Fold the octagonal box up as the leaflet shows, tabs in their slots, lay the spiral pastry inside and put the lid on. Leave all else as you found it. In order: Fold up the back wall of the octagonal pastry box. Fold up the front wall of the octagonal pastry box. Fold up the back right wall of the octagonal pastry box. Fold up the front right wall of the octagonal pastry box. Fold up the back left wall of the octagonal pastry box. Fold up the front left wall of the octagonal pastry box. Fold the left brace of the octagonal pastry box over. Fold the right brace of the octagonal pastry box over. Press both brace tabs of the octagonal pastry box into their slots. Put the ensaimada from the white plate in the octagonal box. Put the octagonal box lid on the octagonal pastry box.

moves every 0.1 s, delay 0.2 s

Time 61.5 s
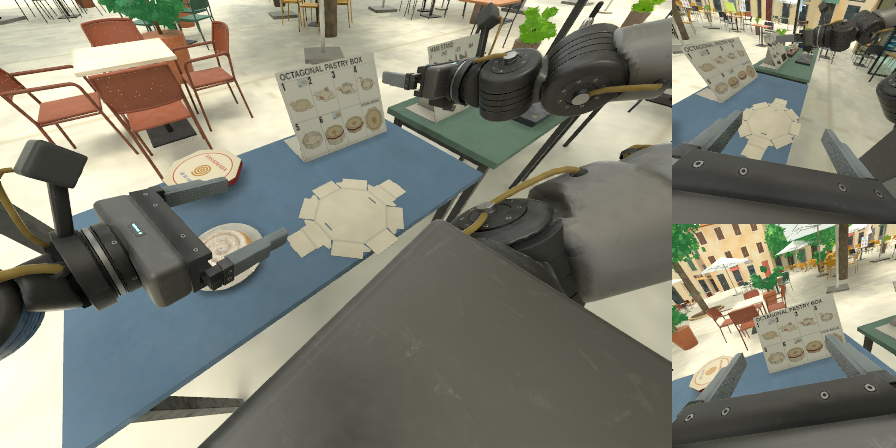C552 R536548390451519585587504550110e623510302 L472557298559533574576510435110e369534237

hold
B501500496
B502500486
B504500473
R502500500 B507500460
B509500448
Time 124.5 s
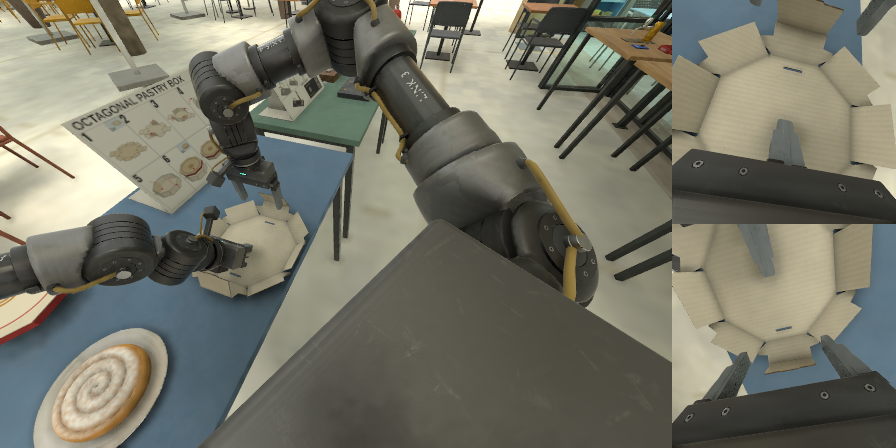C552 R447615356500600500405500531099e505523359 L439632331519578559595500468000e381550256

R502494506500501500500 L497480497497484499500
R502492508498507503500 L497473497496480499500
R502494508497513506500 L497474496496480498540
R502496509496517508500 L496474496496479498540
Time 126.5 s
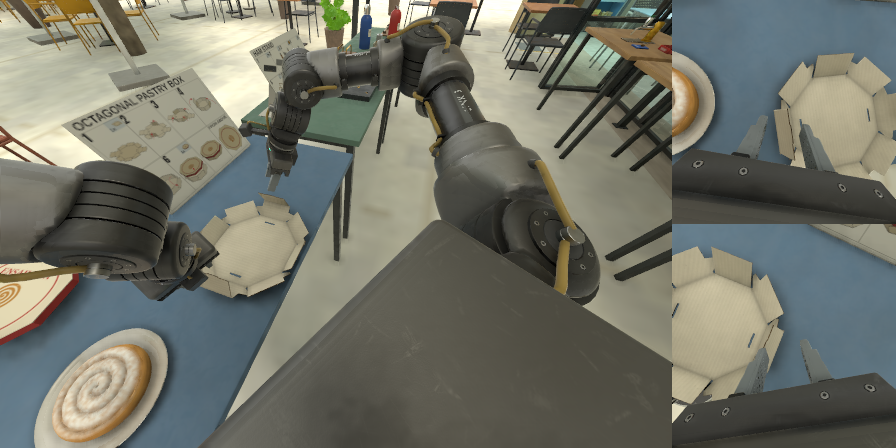C552 R450612374457590501477488597045e540537372 L424611300468590528559496581045e403511261

R501508507496518508500 L496520484496481499500
R500509506496518508500 L498514491497488499500
R500509507496518508500 L499506497
R501510506496517508500e510509500
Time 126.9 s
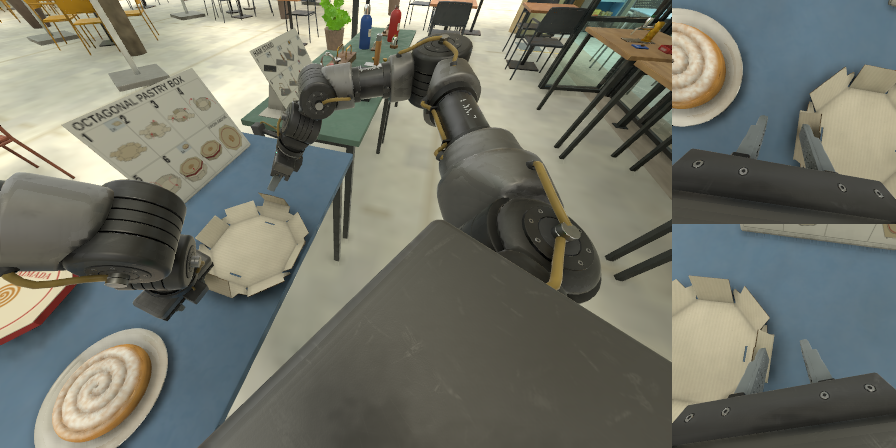C552 R450615377448585508502492600045e546543373 L422619292465592514535499594045e406513264

R501508506497516507500e508509500 L500500499500500500500
R501505503498510504500e505507500
R500502501499504502500e502503500
hold
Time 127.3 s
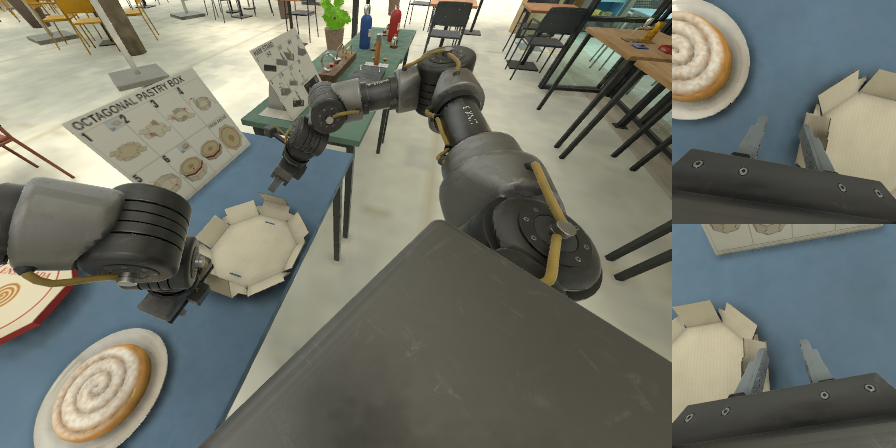C552 R451619379443581516524498597045e550547373 L422620291465593511531500595045e406514264

hold
hold
R497503490500501500503 L503503510
R494506480 L505506519500501500503
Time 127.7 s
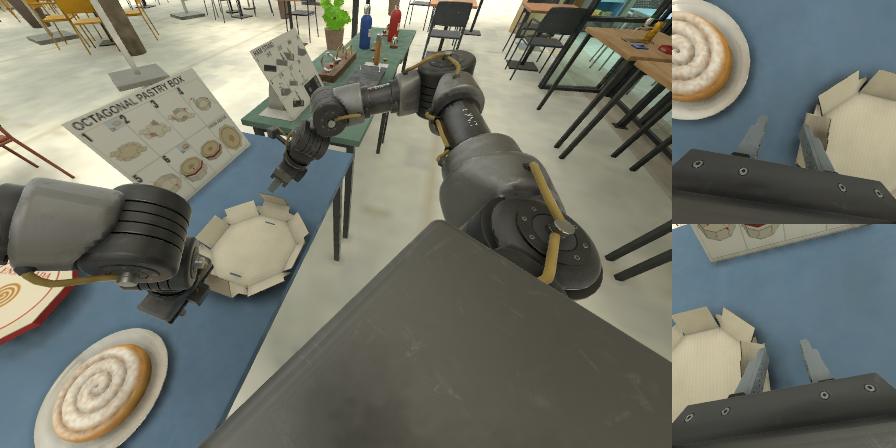C552 R451620380442579518530501595045e551548373 L422620291465593511531500595045e406514264

R492509476 L506508523
R492509479 L506509521500500500505
R494512483 L506513517
R495516486 L504517513
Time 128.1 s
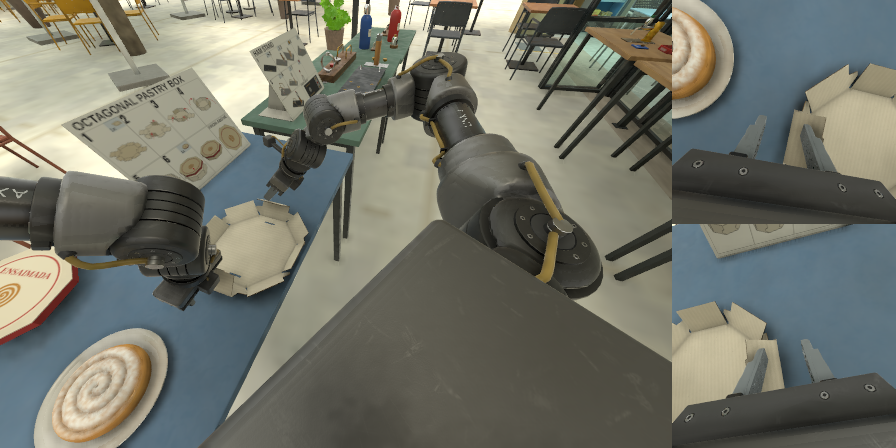C552 R448622373442579519531501595048e548549373 L424622298465593511531500595050e409517267

R497519490 L503518509
R498517493500500500495 L502516507501500500493
R498511493 L503510507
R497504491500500500487 L503504508500500500484
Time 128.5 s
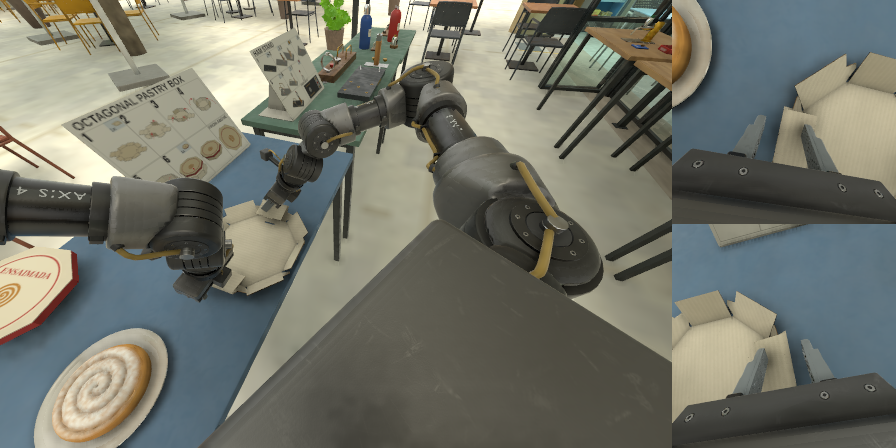C552 R447629368442579519531501595048e544553373 L425629303465593511531501595050e412523271

R496500490 L503501509
R496500489500500500493 L503500510500500500493
R496501489 L504500511
R497501490500499500490 L504500511501500500494
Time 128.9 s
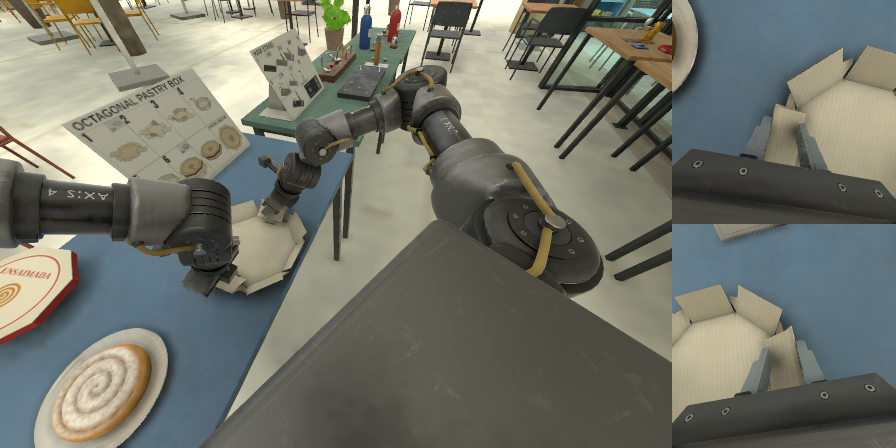C552 R445630365442579519532500595029e541555374 L426631307464593511531501595029e413526273

R497500492500499500490 L503500508
R498500494500500500500 L502500505500500500497
L501500503
hold
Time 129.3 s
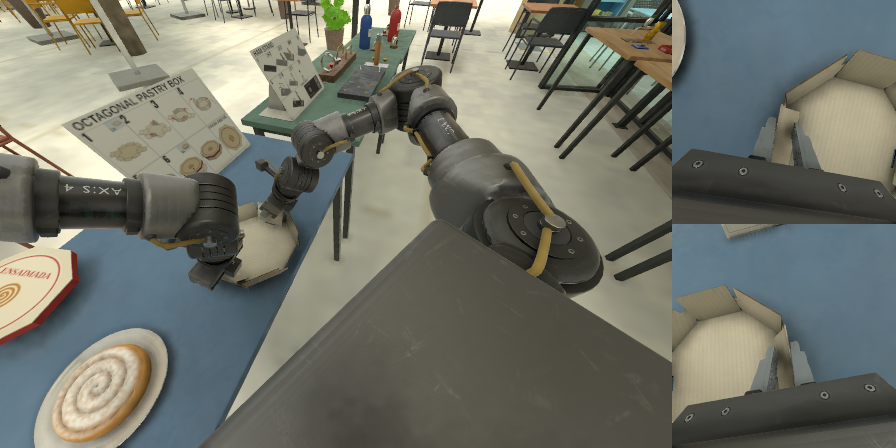C552 R444630361442579519531500595020e539555373 L427631310464593512531500595021e416527274

R499500498
R499500498500500500497 L500501501501500499497
R499500498500500500508 L500501501501500499497
R500500499
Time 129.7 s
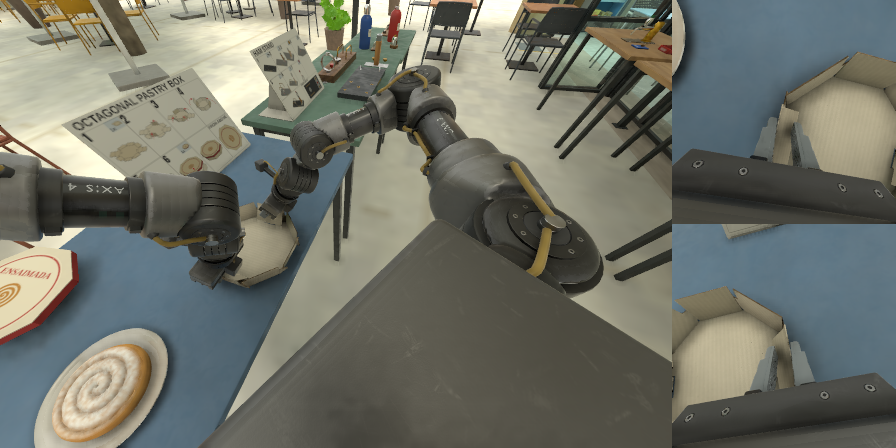C552 R444630361442579519532500595020e539555373 L427631310464593511531501595019e416527274

L500500500500500500500
hold
hold
R500500500
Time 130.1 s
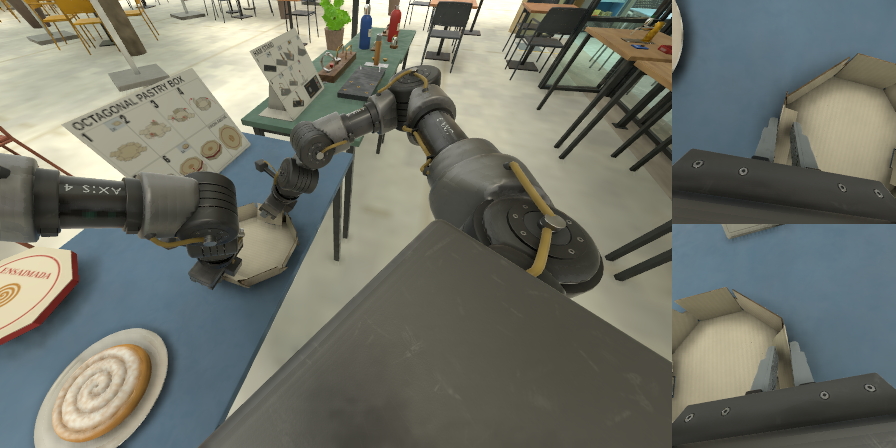C552 R444630361442579519532500595019e539555373 L427631310465593512531500595019e415527274

hold
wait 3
R500499500500500500491 L500500500500500500491
L499500499
R499499499 L500500501
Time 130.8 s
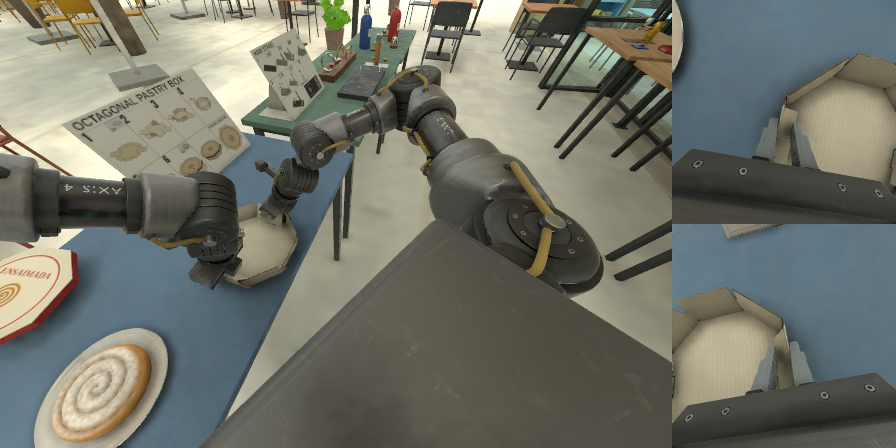C552 R444630361442579519532500595018e539555373 L427631310465593512531500595018e415527274

R499499498 L500500501499500501500
R498500496501500500500 L501500504
R498500494501500500496 L502500505499500501495
R498500495501499500505 L502500505
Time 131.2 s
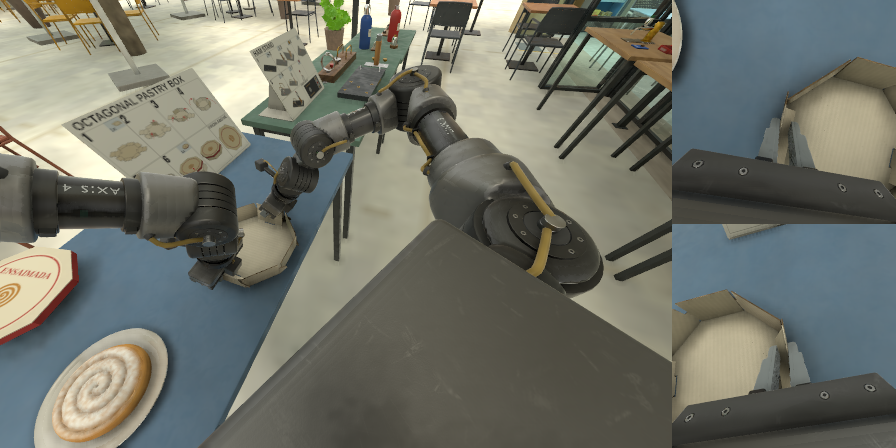C552 R444630361442579519532501595013e539555373 L427631310465593512531499595014e415527274

hold
hold
hold
hold
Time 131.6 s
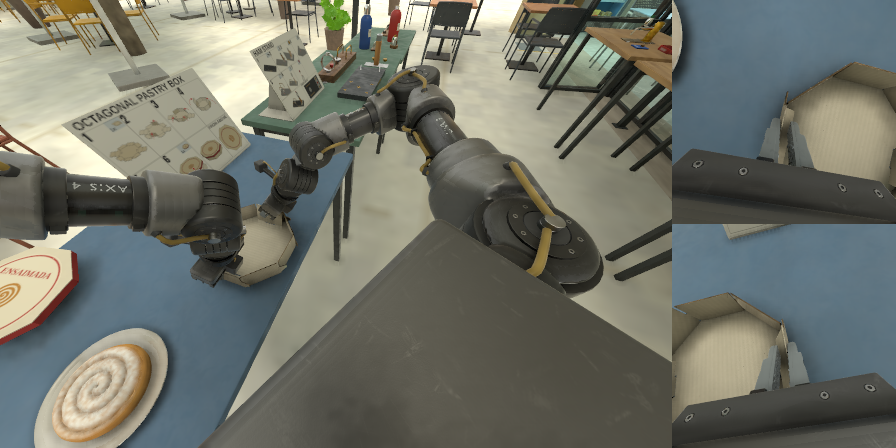C552 R444630360442579520532499595012e538555373 L427631311464593511531501595012e417527274

hold
R499499497500500500530 L501500501501500500530
R500497499500500500536 L500498499501500500536
R500491499 L500491499
R500482501 L500482499
R500468500 L500468500
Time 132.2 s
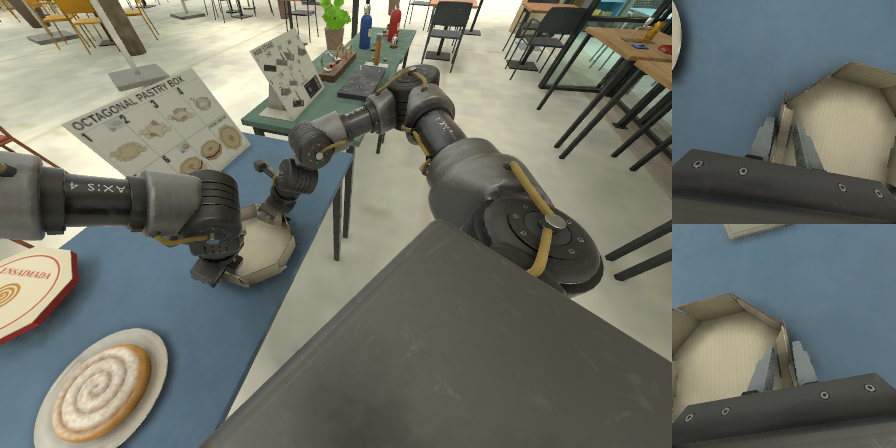C552 R444629360442579520532499595032e538554373 L428630311464593512531500595034e416527274

R500460500 L500461499
R500470499 L499470499
hold
hold
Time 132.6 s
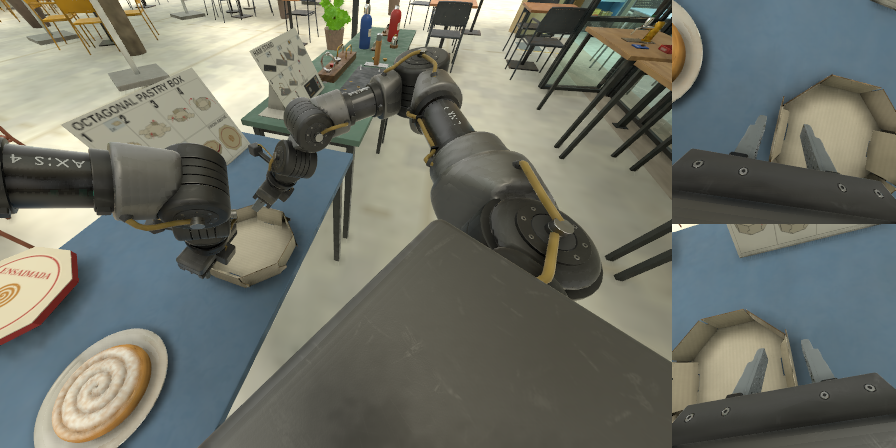C552 R444617360441578520532500595048e539547373 L428617311464592512531500595048e416519271

hold
hold
R500499499
hold
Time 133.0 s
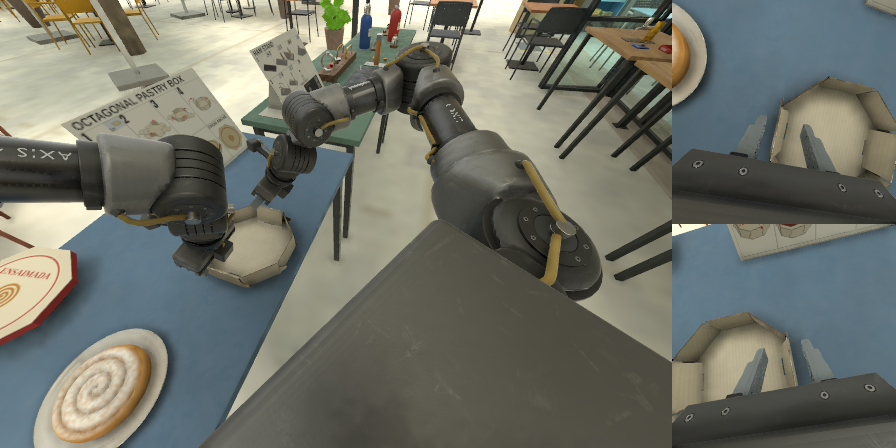C552 R444616360442579520532500595048e539545373 L428616311464593512531500595048e416517270

R500499500 L500499499
hold
hold
hold
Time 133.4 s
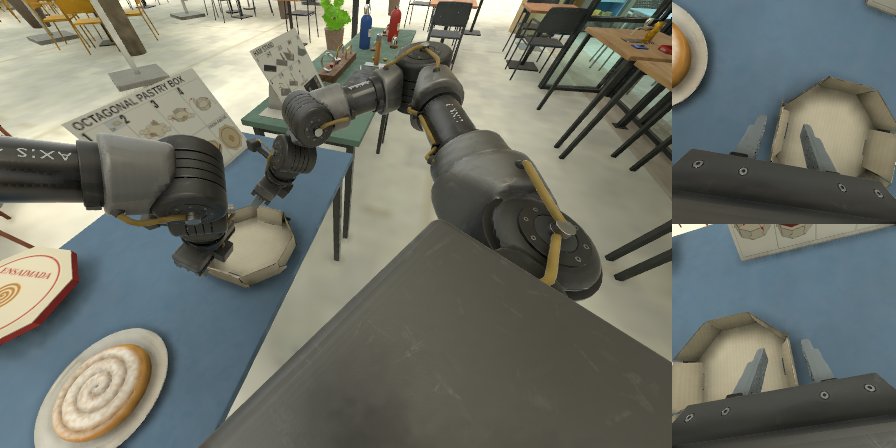C552 R444615360442579520532499595048e539545373 L428616311464593512531500595048e416517270

B500500505
B500500519
R499500499 B500500537
R497500499500499500500 L498501499 B500500552
L497501498500500499500 B500500558
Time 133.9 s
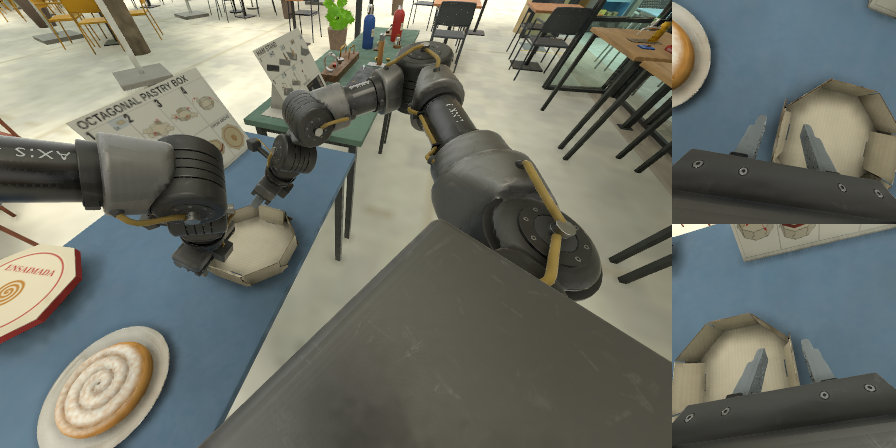C552 R444615360441579520532500595048e538545373 L427616311464592512531500595048e415517270

B500500555
B500500543
B500500526
L502499501
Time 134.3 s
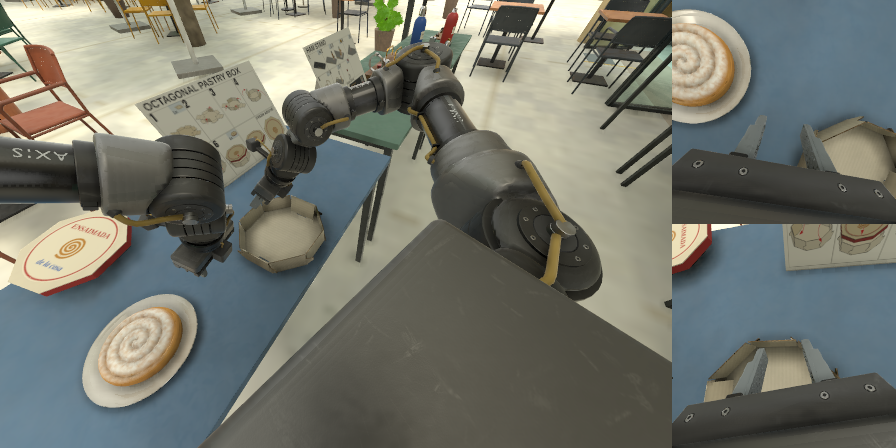C552 R444615360441579519531500595048e539545373 L427616311465593512531500595048e416517270

R503500501 L502499501
R502500500
hold
hold
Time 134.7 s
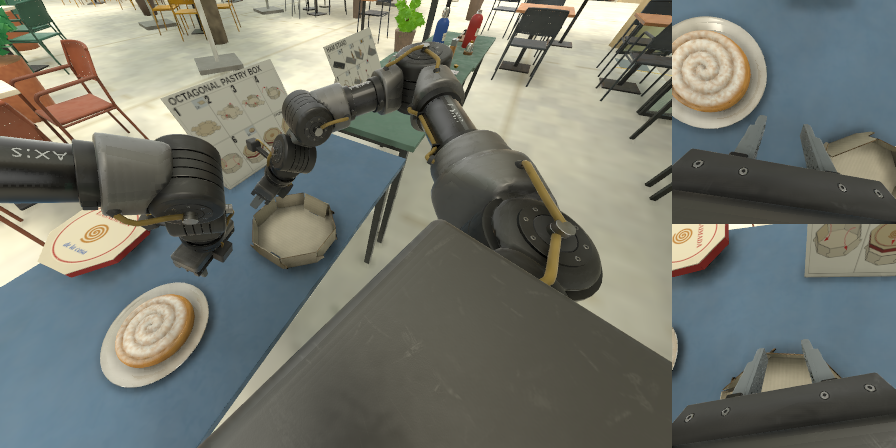C552 R444615360441579519531500595048e539545373 L428616311465593512531500595048e415517270

hold
hold
R489500498497507499540 L495500492501495498540
R477500495493514498540 L488500485501490496540
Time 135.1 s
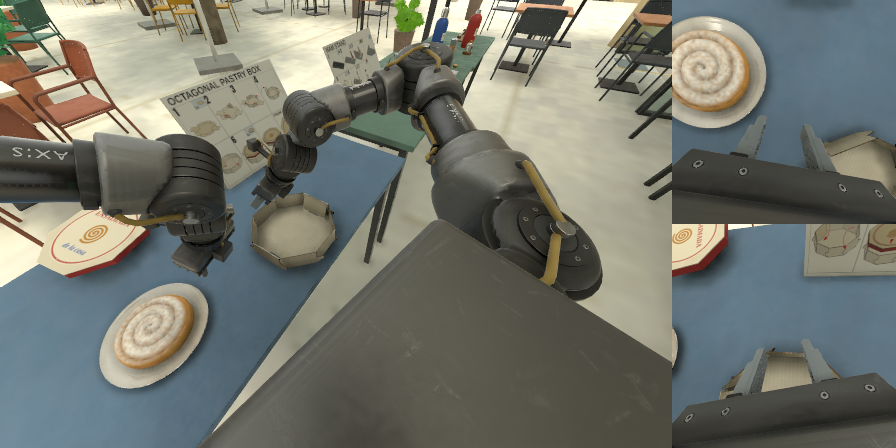C552 R444615360441579519531500595048e539545373 L428616311465593512531500595048e415517270

R468500493492517497540 L483500480502487495540
R467500493492518497540 L482500480502487495540
R470500493492518497540 L485500481501487495540
R472500492491518497530 L487500481501487495530
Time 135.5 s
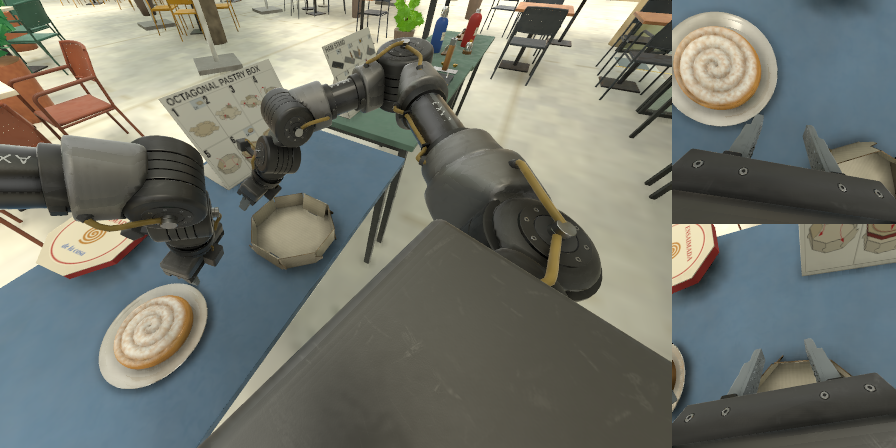C552 R437616359446581522545506589063e527543371 L424616306467594509520497598063e409517267

R472500491491518497500 L487500481501487495500
R472500488492518497500 L485500481502487495500
R473500485492517497500 L485500481502488495500
R475499482492517497500 L485500481502488495500
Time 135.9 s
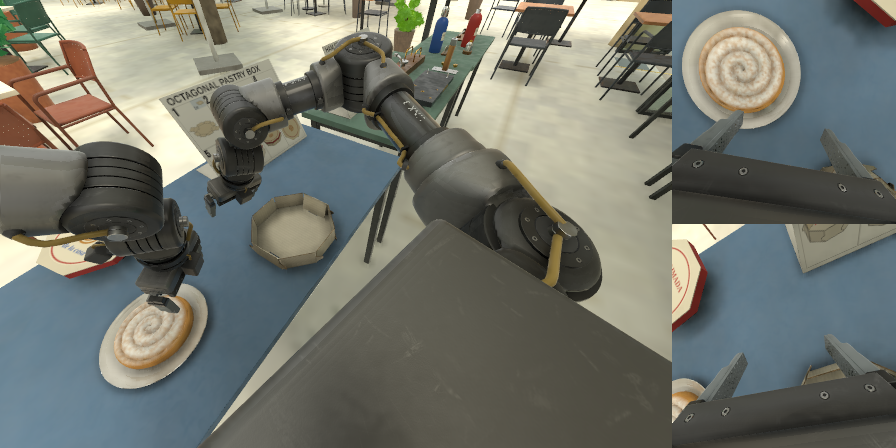C552 R426616356454586524564513576108e507541366 L418616299472596506504495600108e398517260

R478500480492518497500e463492477 L486499481501488495500e477499479
R480500477492518497500e465486474 L486499481501487495500e478499479
R483499474492517497500e468489475 L485499481501487495500e478500478
R485499472492517498500e471491475 L485500482502487495500e478502477
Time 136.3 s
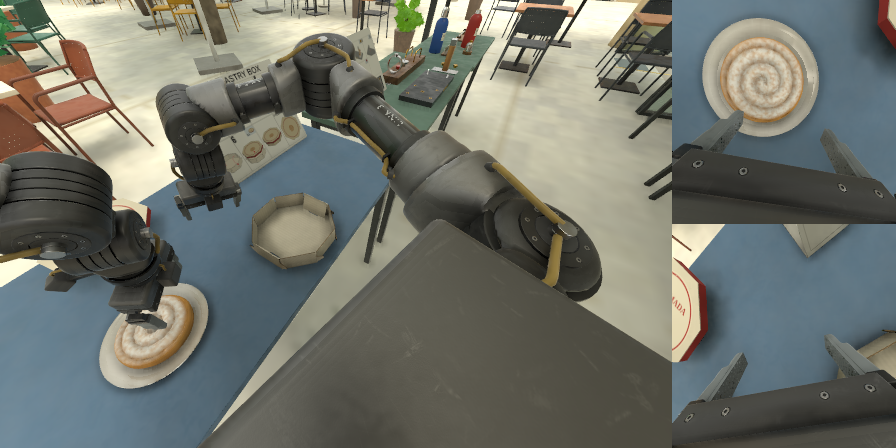C552 R414616348466591523583518553108e492539357 L412616290479598504484492598108e388517252

R488500471492518498500e474491475 L486500482502488495500
R491500470492518497500e477489475 L486500482501488495500
R495500468491517497500e480487476 L486499482501487495500
R498499467491517497500e484486478 L486500482501487495500
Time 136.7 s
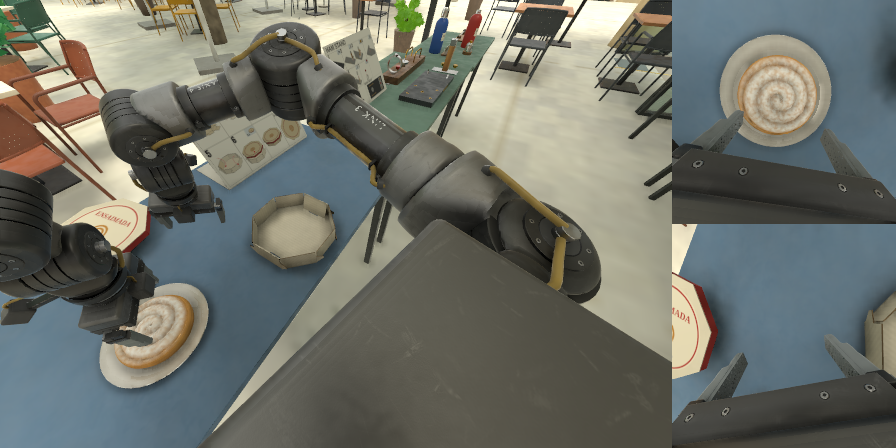C552 R408616337474595520594519529108e480535347 L406616283485599503465491593108e379518243

R501499467492517497500e487489481 L486500482502487495500
R504499467492518497500e489490483 L486500482502487495500
R507500467491518497500e493495489 L485500482502488495500
R509500467491518497500e495501494 L485500482501488495500
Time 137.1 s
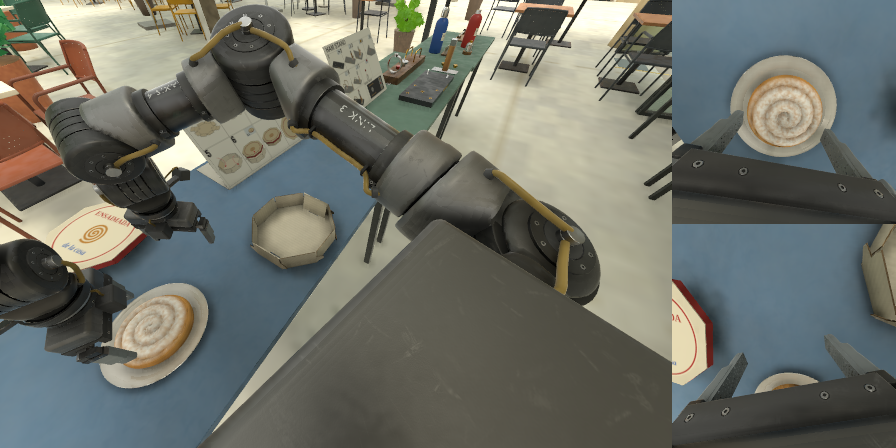C552 R407616324483598514598517503108e473530338 L400616276491600503449493586108e371519232

R509501468491517498500e496498494 L486500482501487495500
R510502468491517497500e496497494 L486501482501487495500
R509503468491517497500 L486504483502487495500
R506506468491517497500 L488507486502487495500
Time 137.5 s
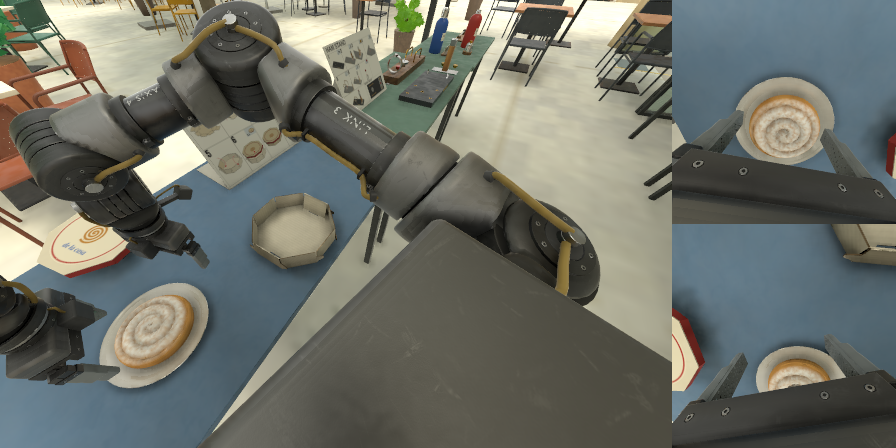C552 R410616313488599506597513479108e470528334 L395616269497600505436495576108e365521219

R500513471491518497500 L495513495502487495500
R496517477492517497500 L502516505501489495500
R496513488495510498500 L504511507500493497500
R499505496498504500500 L503504504500497499500
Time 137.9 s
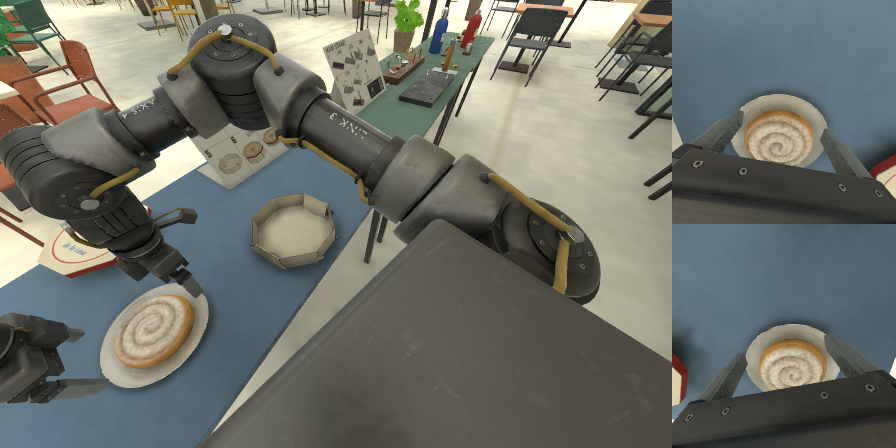C552 R413619299493600495588504452108e468532333 L390619263504600508421498561108e360526209

hold
L501499499
hold
hold
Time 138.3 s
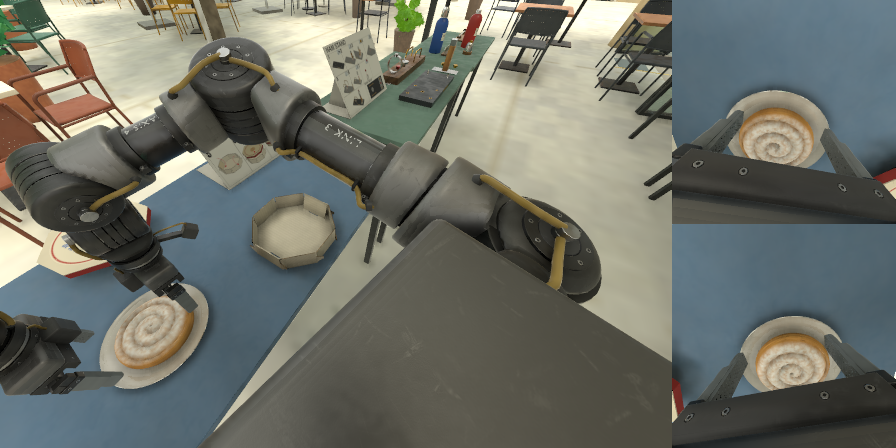C552 R412622295494599491583500444108e466536332 L391622265506599508417500556108e359529210

hold
R500501502 L500500501
hold
hold
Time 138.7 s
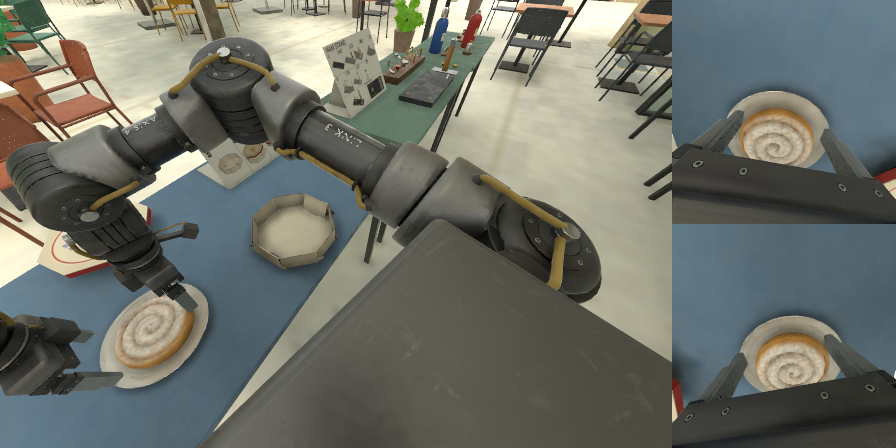C552 R412622295494599491583500444108e466536332 L391622265506599508417500556108e359529210

hold
R500513500501500499500 L500514501499500501500
R499526500502500499493 L501526502498500501493
R499528500503500498500 L501528502497500502500
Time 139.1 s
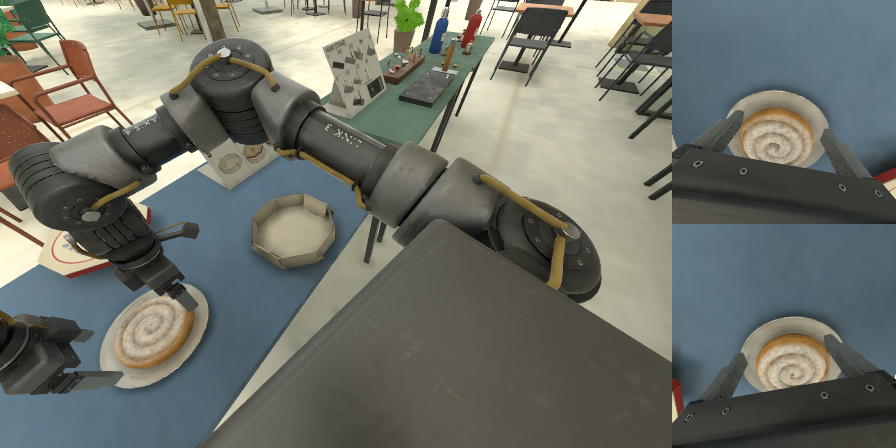C552 R412622295494599491583500444108e466537332 L391622265506599508417500556108e359529210

R499520500503500498488 L500520502497500502487
R499511498 L502511502498500502500
R499505496501500499494 L503504502499500501495
R498501497 L503502503
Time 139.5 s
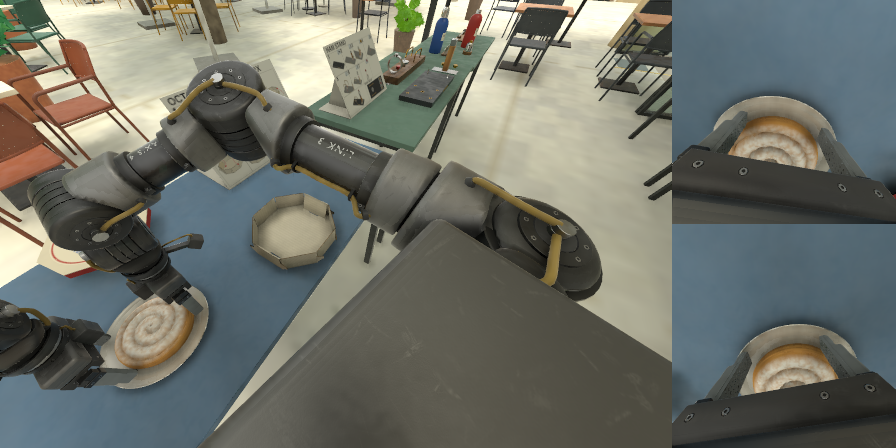C552 R411631295496600494583500444095e464542329 L391631266504600505417500556098e360535216

R497502497500500500494 L502503503500500500491
R497504496 L502504504
R497505496500500500494 L503504504501500500497
R498505496 L503505504e502500505
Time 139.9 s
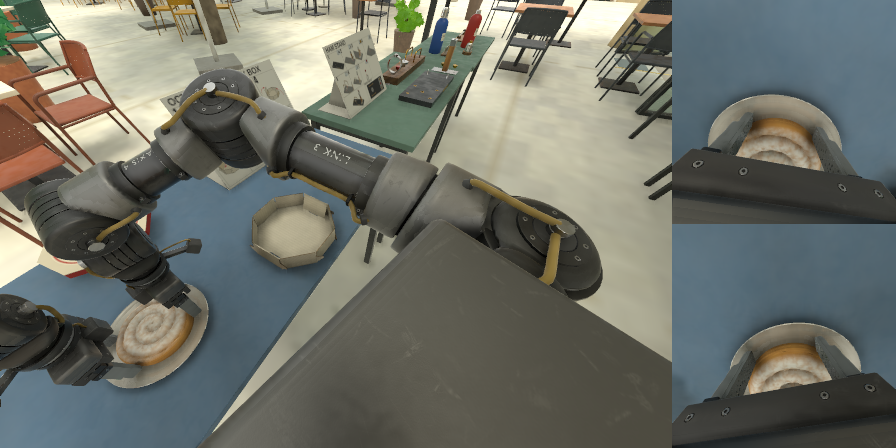C552 R410634294497600496583500444083e462544327 L392633267503600504417500556081e360536219

R498505496500500500497 L503505504500500500497e502500506
R498504496 L502504504
R498504497 L502504503
R498503498497500502500 L502503502503500497500
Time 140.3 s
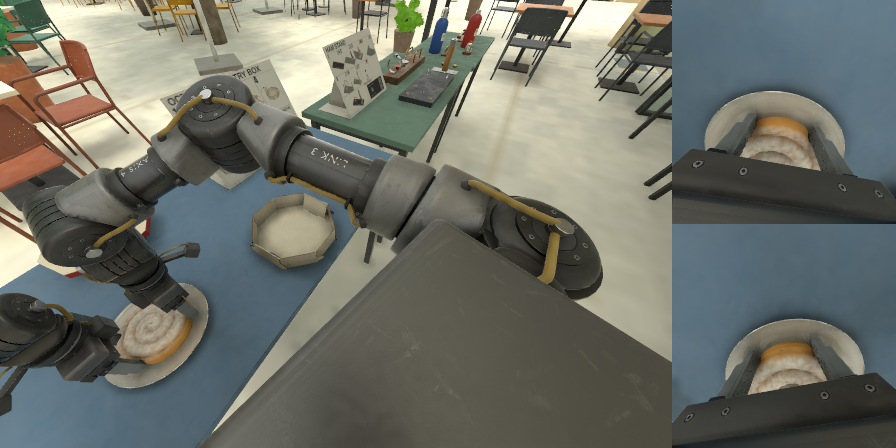C552 R409635293497600496583500444075e460545325 L393635268503600504417500556076e361537221

R499502498494500504500 L502502502506500496500
R499502499494500504500 L501502501505500497500
R499501499497499502503
L501501501501500499500
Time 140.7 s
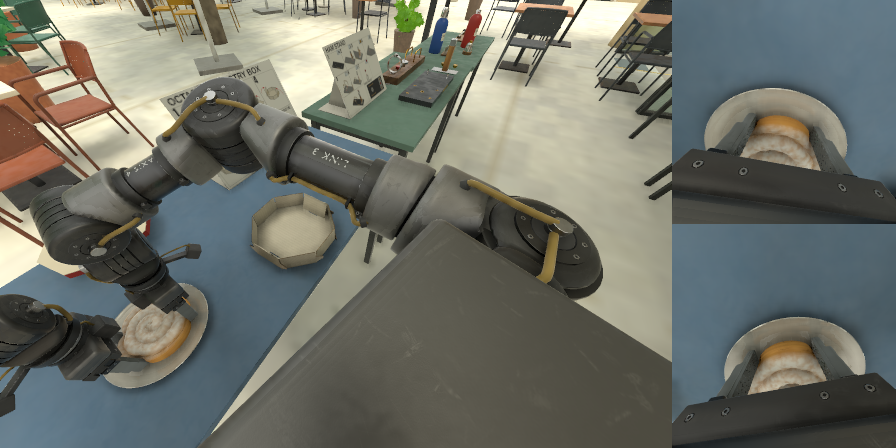C552 R409635292495600493583500444075e462546328 L393635269505600508417500556076e359538219

hold
R500501499500500500497
R500501499
hold
